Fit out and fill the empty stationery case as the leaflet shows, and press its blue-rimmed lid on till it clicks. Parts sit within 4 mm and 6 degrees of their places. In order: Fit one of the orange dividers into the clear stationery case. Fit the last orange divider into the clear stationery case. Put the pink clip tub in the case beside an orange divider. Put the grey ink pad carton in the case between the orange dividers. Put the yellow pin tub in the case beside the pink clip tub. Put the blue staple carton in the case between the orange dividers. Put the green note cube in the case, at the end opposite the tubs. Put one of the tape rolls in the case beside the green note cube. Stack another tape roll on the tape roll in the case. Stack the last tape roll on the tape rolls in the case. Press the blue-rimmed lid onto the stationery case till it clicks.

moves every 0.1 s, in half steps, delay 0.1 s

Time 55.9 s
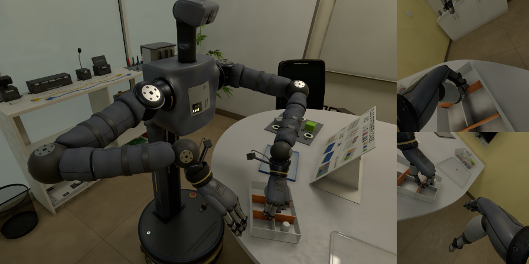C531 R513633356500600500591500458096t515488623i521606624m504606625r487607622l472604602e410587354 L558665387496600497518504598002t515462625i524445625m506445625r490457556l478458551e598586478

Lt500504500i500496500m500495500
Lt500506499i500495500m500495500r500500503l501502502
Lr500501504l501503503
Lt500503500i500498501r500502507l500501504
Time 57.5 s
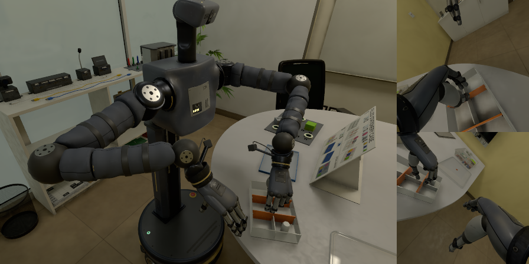C531 R513633356500600500591500458096t515488623i521606624m504606625r487607622l472604602e410587354 L558655387496600497518504598015t515468625i524438626m506439625r490460566l479461559e599581479

Lt500527502i499470502m499518474
Lt500537499i495466499m500516460
Lt501532497i492472495m501506461
hold
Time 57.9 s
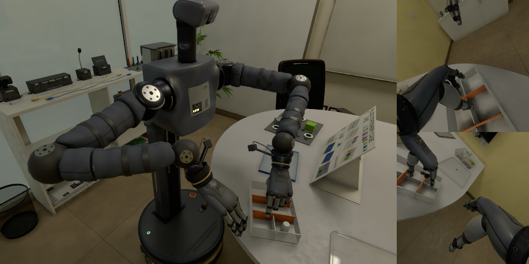C531 R513633356500600500591500458096t515488623i521606624m504606625r487607622l472604602e410587354 L558656387496600497518504598060t515504625i519400626m506458584r490460566l479461559e599581479

Lt500508498m500499491
hold
Lt499498500i499501500m500500499
L503490505500498500500t500489501i499509501
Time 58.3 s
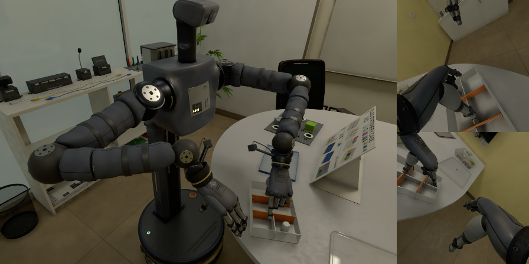C531 R513633355500600500591500458096t515488623i521606624m504606625r487607622l472604602e410587354 L558656387496600497518504598070t515511623i515397625m506457575r490460566l479461559e599581479

L506476514500494500500t500487501i500512501e507478512
L517472539501488498500t500486500i500508499e516480538
L532480568501486498500t500494500i500504498e523488570
L540490588500484500500t500496500e526494594
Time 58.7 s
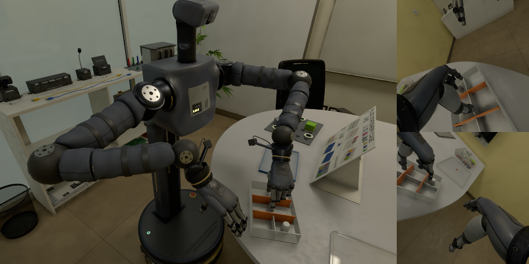C531 R513633355500600500591500458096t515488623i521606624m504606625r487607622l472604602e410587354 L562651395497600497510504599048t515496624i515410625m506456574r490460566l479461559e603577488

L546496597502482501500t500496500i500502500e521496603
L545500599502482501500t500498500i500503500e514502607
L546500597502482501500i500502500e505500606
L545502599502482501500e497500612
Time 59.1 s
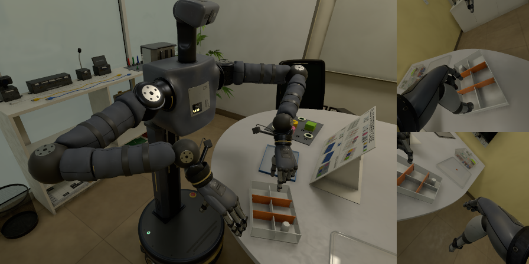C531 R513633355500600500591500458096t515488623i521606624m504606625r487607622l472604602e410587354 L573650416497600497496503600044t515493624i515413625m506456574r490460566l479461559e606577512

L545502599502484499500e489498612
L545500599502484499500e480498613
L546500597502482501500e470500612
L546500597502482501500e461498609
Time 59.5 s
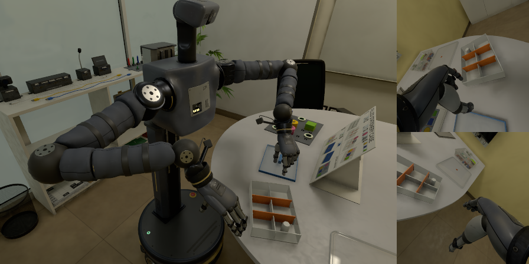C531 R513633356500600500591500458096t515488623i521606624m504606625r487607622l472604602e410587354 L583650438498600497483503598044t515493624i515413625m506456574r490460566l479461559e602577537

L546500597502482499500e452500609
L546500597502482499500e445504605
L546500597502482501500
L548500598502482501500
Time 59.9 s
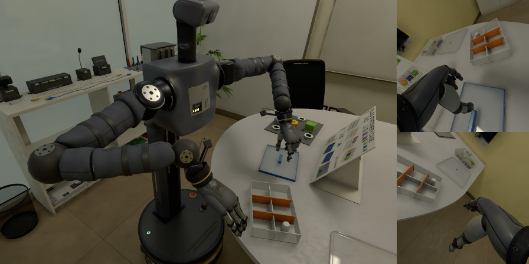C531 R513633356500600500591500458096t515488623i521606624m504606625r487607622l472604602e410587354 L594650460498600498469502595044t515493624i515413625m506456574r490460566l479461559e590578561

L546500597502482499500
L546500597502482499500
L545500599502482501500e417514567
L547500600500482500500e418518557
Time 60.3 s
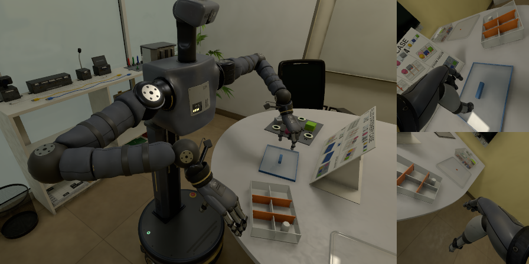C531 R513633356500600500591500458096t515488623i521606624m504606625r487607622l472604602e410587354 L604650482499600498456501590044t515493624i515413625m506456574r490460566l479461559e572581578

L548500598501482498500e423518546
L548500598502482499500
L546500597502482501500
L546500597502482501500
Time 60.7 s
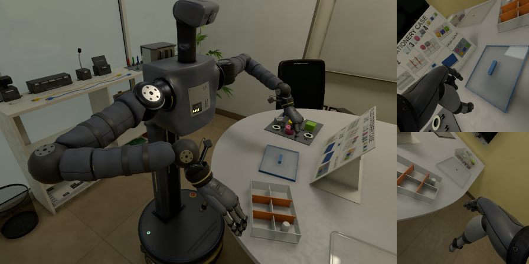C531 R513633356500600500591500458096t515488623i521606624m504606625r487607622l472604602e410587354 L615650504500600498444501583044t515493624i515413625m506456574r490460566l479461559e557583587

L545502599502482499500e453508517
L547500600502482499500e460512513
L548500598502482501500e472508508
L545504593502484501500e479506506
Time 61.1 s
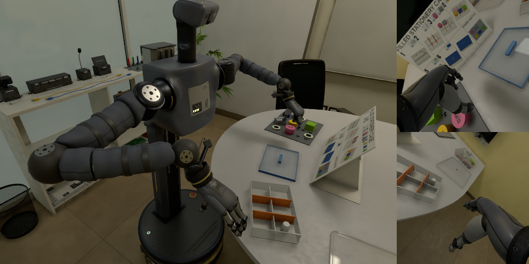C531 R513633356500600500591500458096t515488623i521606624m504606625r487607622l472604602e410587354 L625650526500600500433500574044t515493624i515413625m506456574r490460566l479461559e548585590

L543510586501484498500e489506503
L530520566501488498500e496504501
L516528536502492499500e502504499
L506524514
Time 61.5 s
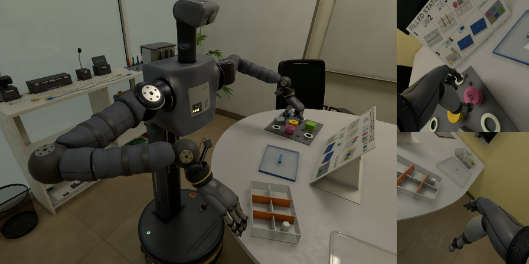C531 R513633356500600500591500458096t515488623i521606624m504606625r487607622l472604602e410587354 L632654540500600500427500568044t515493624i515413625m506456574r490460566l479461559e547586591

hold
L500502500500500500500
hold
hold
hold
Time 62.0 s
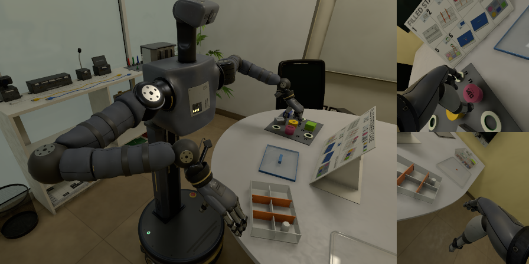C531 R513633356500600500591500458096t515488623i521606624m504606625r487607622l472604602e410587354 L633656540500600500426500568044t515493624i515413625m506456574r490460566l479461559e547586590

L500510500
L498522501
L498530501
L500530500t500496500i500505500
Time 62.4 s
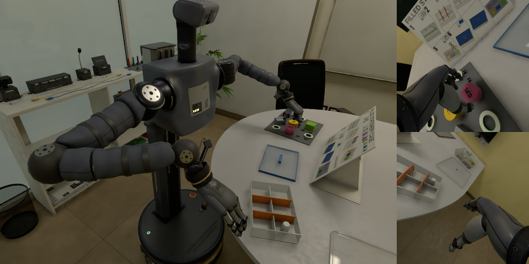C531 R513633356500600500591500458096t515488623i521606624m504606625r487607622l472604602e410587354 L632660541500600500426500568044t515493624i515413625m506456574r490460566l479461559e548586590

L500524500t500495500i500506500
L500516500t500495500i500506500
L500508500t500496500i500506500
Lt500497500i500505500
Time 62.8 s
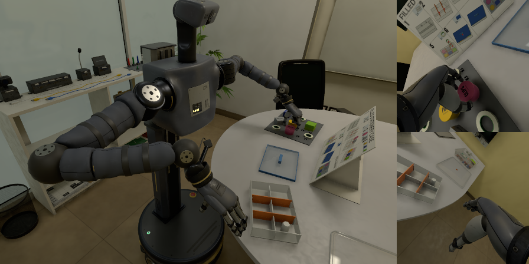C531 R513633356500600500591500458096t515488623i521606624m504606625r487607622l472604602e410587354 L632664541500600500426500568035t515488624i515420625m506456574r490460566l479461559e549586590

Lt500497500i500505500
Li500503500
Lt501493500i501507500m500500498r500500498l500500498
Lt501489499i501511499m500500497r500500497l501500497
L498498499m500500497
L500482500t500487498i501512498m500500497r500500497l501499497
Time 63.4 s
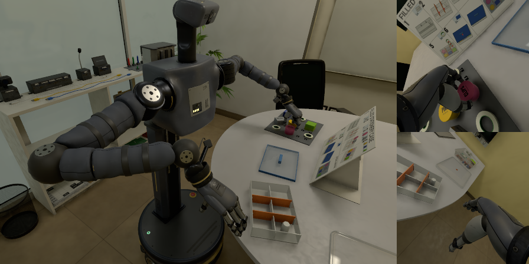C531 R513633356500600500591500458096t515488623i521606624m504606625r487607622l472604602e410587354 L632664541500600500426500568033t515487624i515422625m506456572r490460564l479461557e549586590

L502462501m500500497r500500497
L501440498m500500497l500500498
L495430490m500500497r500500497l500500498e479498506
L485434466e486496504
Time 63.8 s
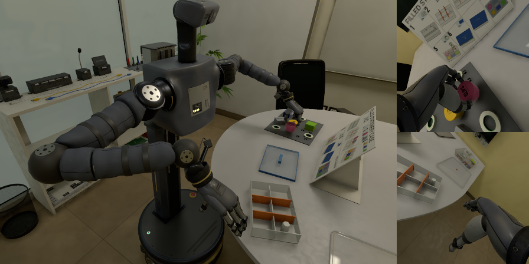C531 R513633356500600500591500458096t515488623i521606624m504606625r487607622l472604602e410587354 L632654540501600500426500568032t515487624i515422625m506456568r490460561l479460554e546585591

L476446441500502500500m500500497r500499497l500499498e498492501
L468470419500504500500e509492499
L464490405500504500500m500500497r500499498l500499499e523492494
L461498400500504500500e532492491
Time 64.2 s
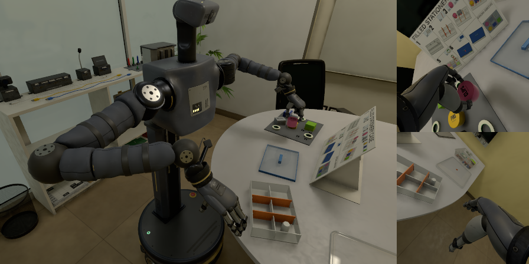C531 R513633356500600500591500458096t515488623i521606624m504606625r487607622l472604602e410587354 L626645526501600500428500569032t515487624i515422625m506456565r490459558l479459552e548584590

L459500400500504500500e542494486
L459500400500504500500m500499499r500499499l500499499e549498482
L457500399
L459500400498504501500
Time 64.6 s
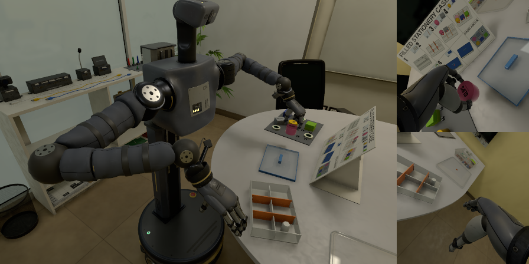C531 R513633356500600500591500458096t515488623i521606624m504606625r487607622l472604602e410587354 L617645504501600501430500571033t515487624i515422625m506456563r490458556l478458551e559583586

L459500400
L459500400500504500500
L459500400500504500500
L459500400
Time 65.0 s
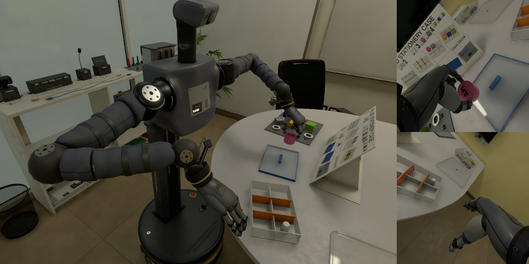C531 R513633356500600500591500458096t515488623i521606624m504606625r487607622l472604602e410587354 L608645482501600501432500573033t515487624i515422625m506455563r490458556l478458551e577580575

L459498400498502499500
Re500500500 L459498400498504499500e585482400
L459498400500504500500e579478390
L461498402500504500500
